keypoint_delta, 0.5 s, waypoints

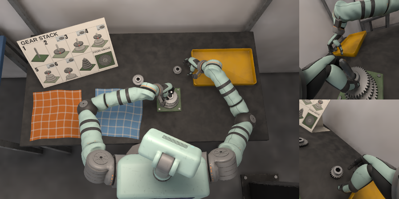R 220 1329 542, -32 94 -12, -34 0 94, 30, tips 13 10 105, 13 68 105, 6 36 62. L 130 1314 390, 27 94 -21, -62 1 -78, 17, tips 14 -16 104, 13 -54 106, 6 -38 52. Base. Camera 1399, 2 96 27, 100 -2 0

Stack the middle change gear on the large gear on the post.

R500501501498500503501500495t500500500i500501500m500500500 L501501500496499495503499503t500504500i499496500m500500501 B500500500
